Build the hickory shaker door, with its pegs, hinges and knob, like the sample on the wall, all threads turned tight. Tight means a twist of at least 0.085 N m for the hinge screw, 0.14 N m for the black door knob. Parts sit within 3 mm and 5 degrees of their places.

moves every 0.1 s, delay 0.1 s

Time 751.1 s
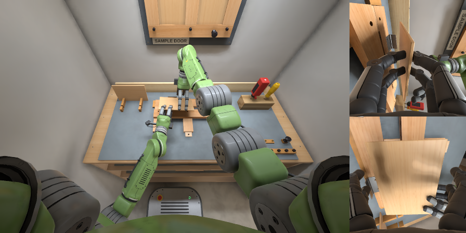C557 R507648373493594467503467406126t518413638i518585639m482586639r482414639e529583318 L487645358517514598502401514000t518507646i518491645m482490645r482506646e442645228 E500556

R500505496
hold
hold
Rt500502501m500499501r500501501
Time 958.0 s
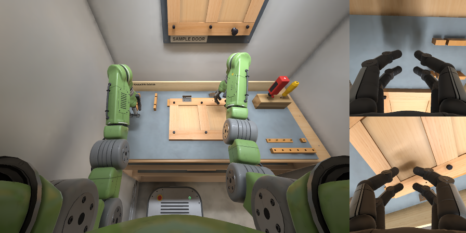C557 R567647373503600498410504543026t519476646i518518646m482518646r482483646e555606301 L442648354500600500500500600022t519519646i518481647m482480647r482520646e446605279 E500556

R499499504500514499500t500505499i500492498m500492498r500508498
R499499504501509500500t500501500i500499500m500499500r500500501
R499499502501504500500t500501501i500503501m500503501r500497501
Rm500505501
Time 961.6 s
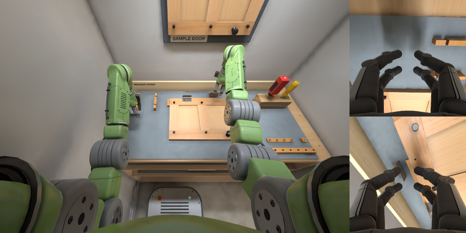C557 R565647397502599512467511406024t519480647i518520647m482520647r482480647e555594313 L442648354500600500500500600022t519519646i518481647m482480647r482520646e446605279 E500556

R499499506501481499500
R499499506500481499500
R500498506501482499500
R500499505501482500500
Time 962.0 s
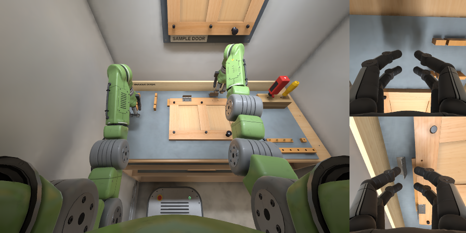C557 R565647400499599512495512401024t519480647i518520647m482520647r482480647e556590315 L442648354500600500500500600022t519519646i518481647m482480647r482520646e446605279 E500556

R499500504501481500500
R499500504501481499500
R500501503501483499500
R500503503501494500500e501503505
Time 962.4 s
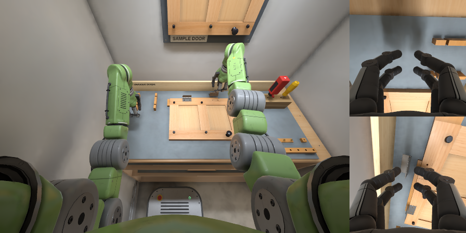C557 R565648403497599512524513404024t519480647i518520647m482520647r482480647e557587318 L442648354500600500500500600022t519519646i518481647m482480647r482520646e446605279 E500556

R499507502501506500500
R499510501500513500500
R500510500501516500500
R499512497501515500500
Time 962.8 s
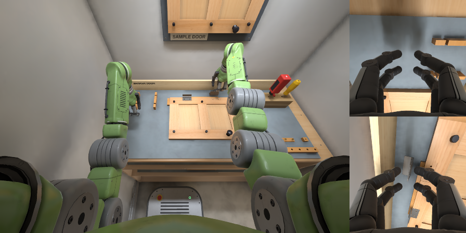C557 R565649404498599513515513402024t519480647i518520647m482520647r482480647e557586319 L442646354500600500500500600022t519519646i518481647m482480647r482520646e446603279 E500556

R499508497501512500500
R499503498500507500500
hold
hold
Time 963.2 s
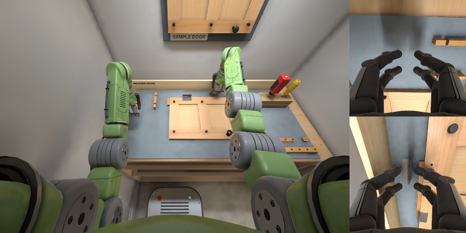C557 R565653404500599514500514401024t519480647i518520647m482520647r482480647e556590318 L442646354500600500500500600022t519519646i518481647m482480647r482520646e446603279 E500556

hold
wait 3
R501499497
hold
R500499497
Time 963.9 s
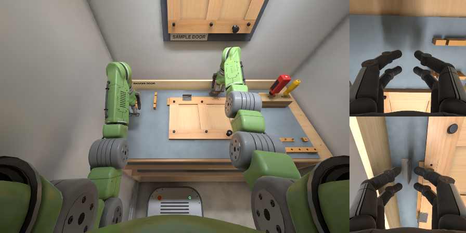C557 R565652404500599514500514401024t519480647i518520647m482520647r482480647e556590318 L442646354500600500500500600022t519519646i518481647m482480647r482520646e446603279 E500556

hold
hold
R499506499t500501499i500499500m500499500r500501500
R498514499
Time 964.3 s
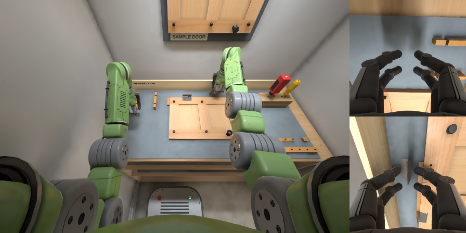C557 R565652404500599514500514401024t519480647i518520647m482520647r482480647e556590318 L442646354500600500500500600022t519519646i518481647m482480647r482520646e446603279 E500556

R498517499t500501500
R499514499
R500507498
hold
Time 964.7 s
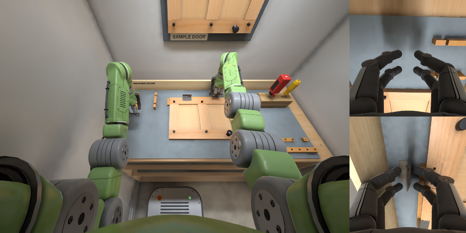C557 R564660404500599514500514401022t519481647i518519647m482519646r482481647e556591319 L442646354500600500500500600022t519519646i518481647m482480647r482520646e446603279 E500556

hold
Rt500503500i500497500m500498500r500503500
Rt500506500i500495500m500495500r500505500
Rr500505500
Rt500506500i500495500m500495500r500505500
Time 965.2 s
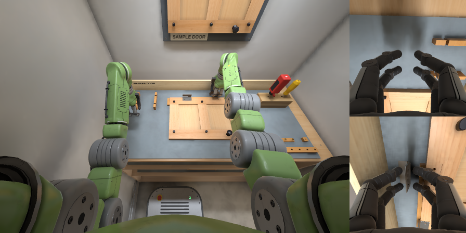C557 R565660404500599514500514401017t519484647i518517647m482517647r482483647e556591319 L442646354500600500500500600022t519519646i518481647m482480647r482520646e446603279 E500556

Rt500506500i500495500m500495500r500505500
Rt500506500i500495500m500495500r500505500
Rt500506500i500495500m500495500r500505500
Ri500495500m500495500r500505500
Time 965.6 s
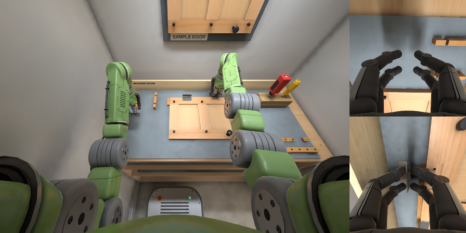C557 R565660404500599514500514401005t519491647i518512647m482512647r482488647e556591318 L442646354500600500500500600022t519519646i518481647m482480647r482520646e446603279 E500556

Rt500501500i500499500m500495500r500505500
Rt500502499i500498499m500499499r500502499
Rt500514492i500481490m500482490r500518490
Rt500526484i500465477m500467478r500533477
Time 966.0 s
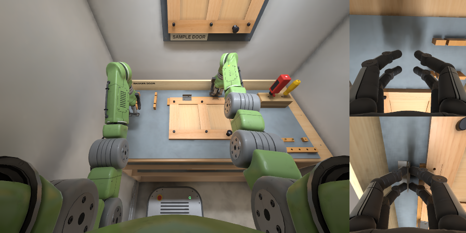C557 R565660404500599514500514401000t519493647i518510647m482509647r482492647e556591319 L442646354500600500500500600022t519519646i518481647m482480647r482520646e446603279 E500556

Rt500532477i500457466m500458467r500541467
R499497498t500530479m500459469r500540469
R500489496i500458467
R501481494501500499500i500458468
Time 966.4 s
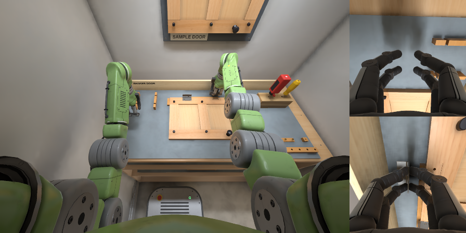C557 R564660404500599514500514401000t519496646i518508646m482506645r482495645e556591318 L442646354500600500500500600022t519519646i518481647m482480647r482520646e446603279 E500556

R509481488503503499500
R516485480505507499500
R524488472507511499500
R530489467508514499500
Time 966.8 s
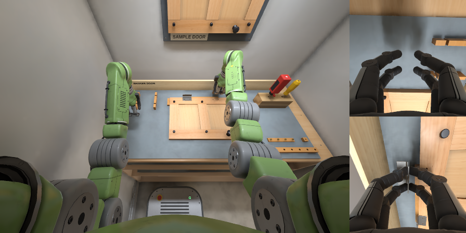C557 R567653401501599517497517401000t519496646i518508646m482506645r482495645e557599311 L442646354500600500500500600022t519519646i518481647m482480647r482520646e446603279 E500556

R532492464509515499500
R532494465509515498500
R532497466508515497500
R532499466508515496500
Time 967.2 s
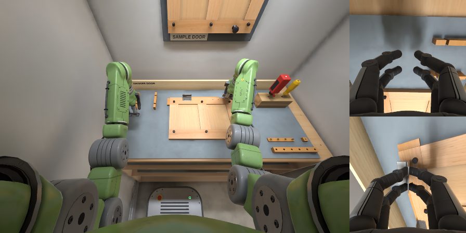C557 R581649386509595531475532408000t519496646i518508646m482506645r482495645e559613295 L442646354500600500500500600022t519519646i518481647m482480647r482520646e446603280 E500556

R532501466508515496500
R532503466508515496500
R532506466508515496500
R531511467508515495500
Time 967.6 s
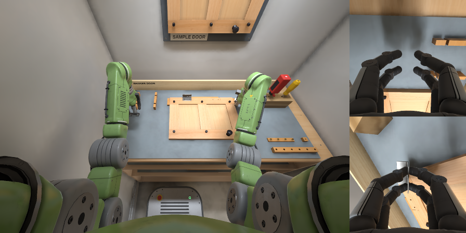C557 R596649372521590539458545421000t519496646i518508646m482506645r482495645e560623280 L442646354500600500500500600022t519519646i518481647m482480647r482520646e446603280 E500556

R530515468507514494500
R528517470506513494500
R522515475505511495500
R516511482504508496500
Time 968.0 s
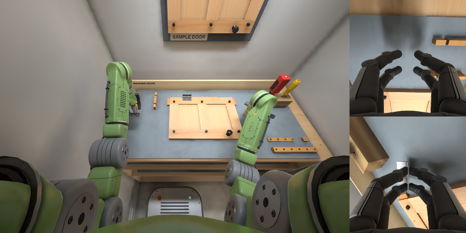C557 R610655359537583543447556436000t519496646i518508646m482506645r482495645e558632266 L442646354500600500500500600022t519519646i518481647m482480647r482520646e446603280 E500556

R508505490502505498500
R502501496
hold
hold
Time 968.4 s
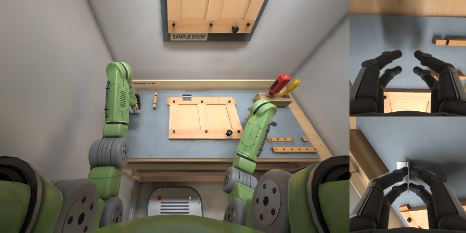C557 R614658354543580542444560443000t519496646i518508646m482506645r482495645e556634262 L442646354500600500500500600022t519519646i518481647m482480647r482520646e446603280 E500556

hold
hold
R500499500
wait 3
R499504499502500499500
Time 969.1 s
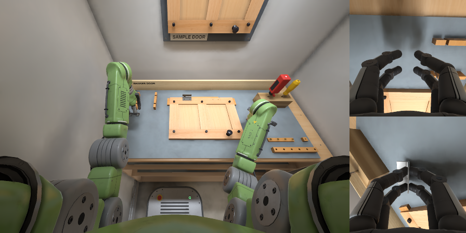C557 R615658354543580542444560443000t519496646i518508646m482506645r482495645e556634262 L442646354500600500500500600022t519519646i518481647m482480647r482520646e446603280 E500556

R498508499503500498500
R498507499503500498500
R499505499t500523486i500466478m500468479r500531479
Rt500508496i500487494m500488494r500512494
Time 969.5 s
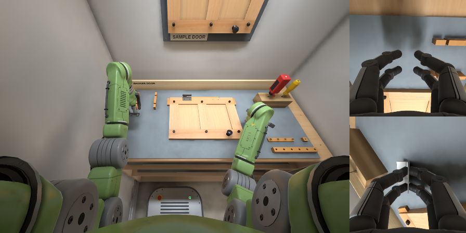C557 R614661354544578545445563445000t519496646i518508646m482506645r482495645e555636260 L442646354500600500500500600022t519519646i518481647m482480647r482520646e446603280 E500556

Rt500499500i500501500m500500501r500499500
Rt500499500m500501500
Rt500499500i500501500m500501500r500499500
Rt500498500i500502500m500501499r500499500 L500500499
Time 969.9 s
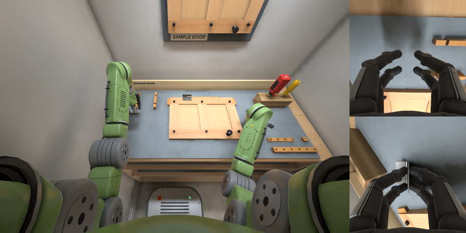C557 R614662354545577545445563445000t519494646i518510646m482509647r482493646e555636259 L442646355500600500500500600022t519519646i518481647m482480647r482520646e446604280 E500556

Rt500493500i500505500m500505500r500495500
Rt500489500i500509500m500510500r500490500
R500499499t500492500i500506500m500508500r500492500
Ri500502500
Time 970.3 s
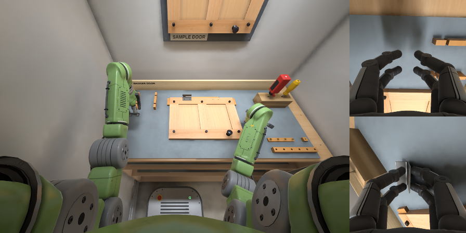C557 R614662354544577545445563445011t519487646i518514646m482513646r482488646e555636259 L442646354500600500500500600022t519519646i518481647m482480647r482520646e446604280 E500556

Rm500500501
R498496497i500499500
R497493496t500496500i500503500m500503500r500496500
R496492495i500504500
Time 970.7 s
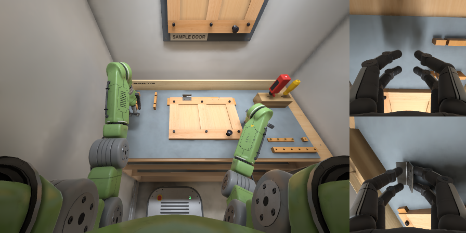C557 R614662354544577545445563445017t519483646i518517646m482518647r482483646e555636259 L442646354500600500500500600022t519519646i518481647m482480647r482520646e446604280 E500556

R495492495
R494490494
R495487494499500500500t500499500
R498490497496500504500
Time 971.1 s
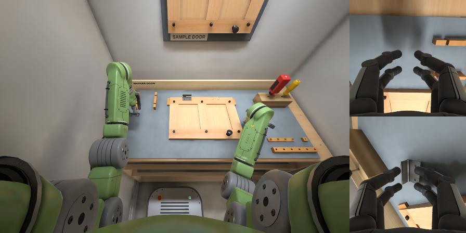C557 R612658352544577545445563445025t519480646i518521646m482521646r482480646e554635258 L442646354500600500500500600022t519519646i518481647m482480647r482520646e446604280 E500556

R501494501492500508500
R505497504489500510500
R507498506488500512500
R507498506488500513500
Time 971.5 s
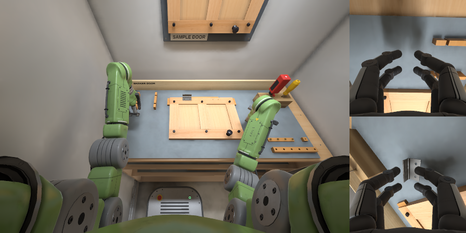C557 R612655352538584539441554440026t519479646i518521646m482521646r482480646e558631265 L442646355500600500500500600022t519519646i518481647m482480647r482520646e446604280 E500556

R507497506488500513500
R507497506487500512500
R507497507488500512500
R507498507488500512500
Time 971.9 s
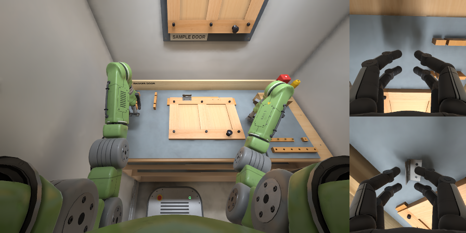C557 R615655354521595522433530432026t519479646i518521646m482521646r482480646e568621279 L442646354500600500500500600022t519519646i518481647m482480647r482520646e446604280 E500556

R507498506489500511500
R505498504492500509500
R503498502494500506500
hold
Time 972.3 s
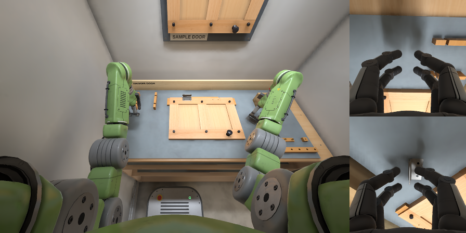C557 R617655357503600503430504429026t519479646i518521646m482521646r482480646e576609290 L442646354500600500500500600022t519519646i518481647m482480647r482520646e445604279 E500556

hold
hold
hold
R497507497500501500500
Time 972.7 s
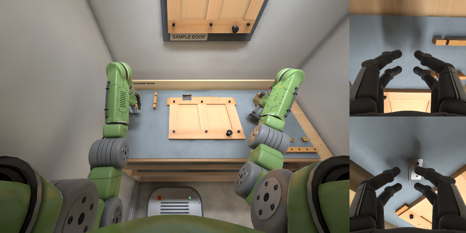C557 R618655357500600500430500429026t519479646i518521646m482521646r482480646e578607292 L442646354500600500500500600022t519519646i518481647m482480647r482520646e446604280 E500556

R496515496500502501500
R497517497
R499515498
R499509498
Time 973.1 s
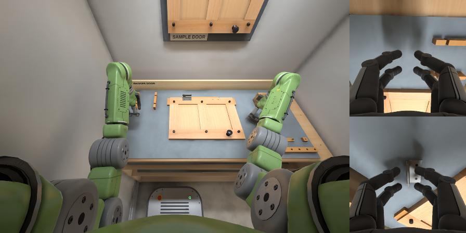C557 R617660357499600500428500430026t519479646i518521646m482521646r482480646e577610291 L442646354500600500500500600022t519519646i518481647m482480647r482520646e446604280 E500556

hold
R499499499
Rt500502500i500498500m500498500r500501500
Rt500504500i500496500m500496500r500504500
Rt500504500i500496500m500496500
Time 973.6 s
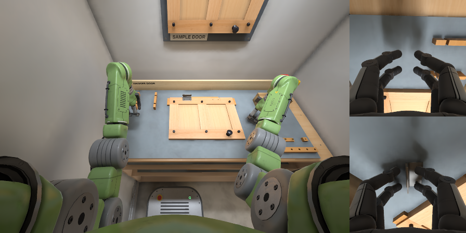C557 R617663357500600500428500430025t519479646i518521646m482521646r482480646e577611291 L442646354500600500500500600022t519519646i518481647m482480647r482520646e446604280 E500556

Rt500504500i500496500m500496500
Rt500504500i500496500m500496500r500504500
Rt500504500i500496500m500496500
Rt500504500i500496500m500496500r500504500
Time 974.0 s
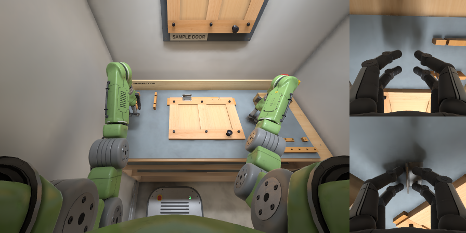C557 R617663357500600500428500430015t519485646i518516646m482516646r482484646e577611291 L442646354500600500500500600022t519519646i518481647m482480647r482520646e445604280 E500556

Rt500504500i500496500m500496500r500504500
Rt500504500i500495500m500496500
Rt500504500i500495500m500496500r500504500
Rt500504500i500495500m500496500r500504500
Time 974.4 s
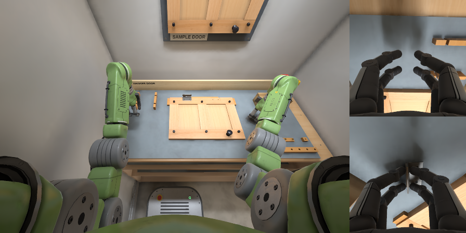C557 R617663357500600500428500430004t519490646i518510646m482511646r482488646e577611291 L442646354500600500500500600022t519519646i518481647m482480647r482520646e446604280 E500556

Rt500504500i500495500m500495500
Rt500499500i500499500m500495500r500504500
Rm500500499r500501501
Rt500513494i500482491m500484492r500516492
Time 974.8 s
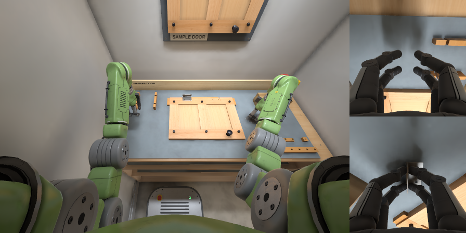C557 R617663357500600500428500430001t519491647i518508647m482507647r482491647e577611291 L442646354500600500500500600022t519519646i518481647m482480647r482520646e446604280 E500556

Rt500525486i500466478m500468478r500532479
Rt500532479i500458466m500458467r500541467
R499497499r500540469
R496490501500499500500m500460469
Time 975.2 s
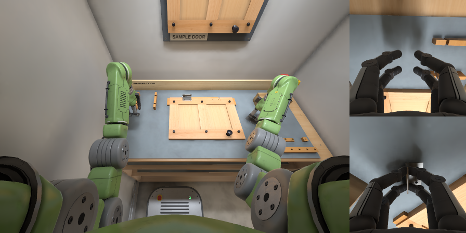C557 R617663356500600500428500430000t519494646i518506646m482505645r482494645e577611291 L442646354500600500500500600022t519519646i518481647m482480647r482520646e445604280 E500556

R491483505500497500500
R479483514500491499500
R467488523500486500500
R460490528500484500500
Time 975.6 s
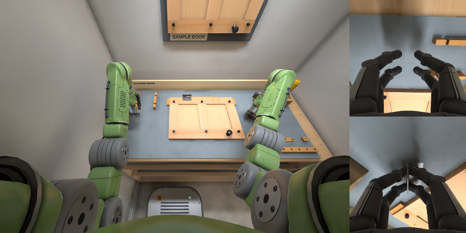C557 R610657361500600500435500424000t519494646i518506646m482505645r482494645e575608293 L442646354500600500500500600022t519519646i518481647m482480647r482520646e445604280 E500556

R458490530500483500500
R457490530500482500500
R458489530501482501500
R458489529501482501500
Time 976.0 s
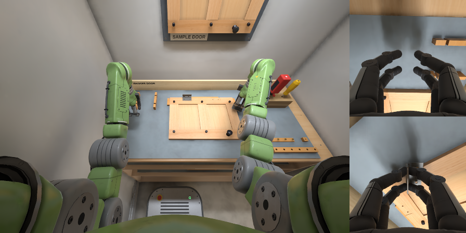C557 R592654374500600499457499410000t519494646i518506646m482505645r482494645e568603301 L442646354500600500500500600022t519519646i518481647m482480647r482520646e446604279 E500556

R458490529501482500500
R458490530501482500500
R459489529501483500500
R463490526501485500500
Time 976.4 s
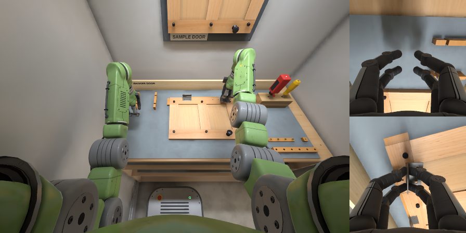C557 R574650388500600500484500401000t519494646i518506646m482505645r482494645e561596311 L442646354500600500500500600022t519519646i518481647m482480647r482520646e446604279 E500556

R469493521500487500500
R480499513500491501500
R491505505501496501500
R498505500r500539471
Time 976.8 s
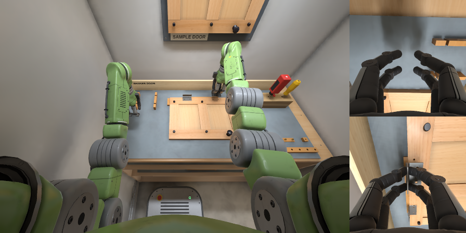C557 R563649396499600499500499400000t519494646i518506646m482505645r482494645e555586319 L442646354500600500500500600022t519519646i518481647m482480647r482520646e446604279 E500556

R501501498
hold
hold
hold
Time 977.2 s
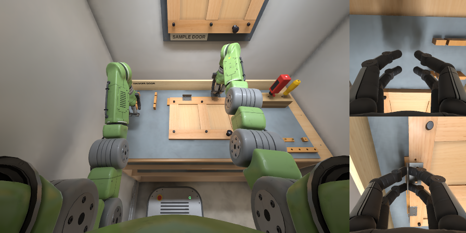C557 R563650397499600500500500400000t519494646i518506646m482505645r482494645e555586319 L442646354500600500500500600022t519519646i518481647m482480647r482520646e446604279 E500556

hold
R500499497
hold
hold
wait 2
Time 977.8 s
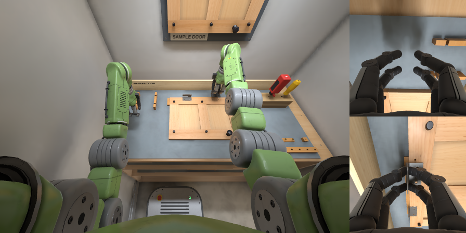C557 R563650396499600500500500400000t519494646i518506646m482505645r482494645e555587319 L442646354500600500500500600022t519519646i518481647m482480647r482520646e446604279 E500556

R502506498500499499500
R504513499
R504516499500499499500
R504514498
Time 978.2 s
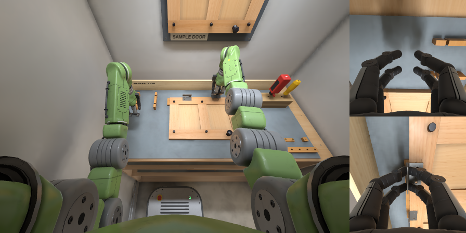C557 R564654397500600499501499400000t519494646i518506646m482505645r482494645e555587320 L442646354500600500500500600022t519519646i518481647m482480647r482520646e446604279 E500556

R502510498
R500507498
R498502498
R497500497
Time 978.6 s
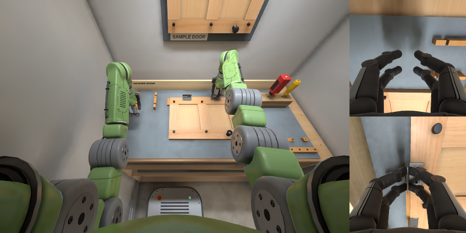C557 R565658397500600500502500400000t519495645i518506646m482505645r482494645e556588320 L442646354500600500500500600022t519519646i518481647m482480647r482520646e446604279 E500556

R499500497
R501499497
R503499497
R503499497
